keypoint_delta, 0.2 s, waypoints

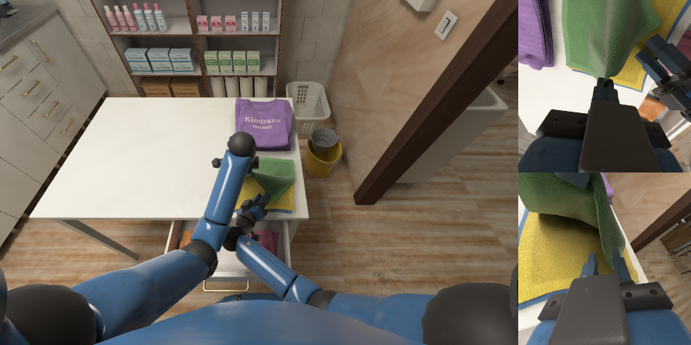R 17 744 406, 44 32 84, 77 -62 -17, 30. L -47 661 464, 0 96 27, 0 27 -96, 5. Base. Head 0 55. Camera 1598, 0 82 57, 100 0 0

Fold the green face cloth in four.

R499502511502499500503500498 L500500500501498504501501495 B500500500
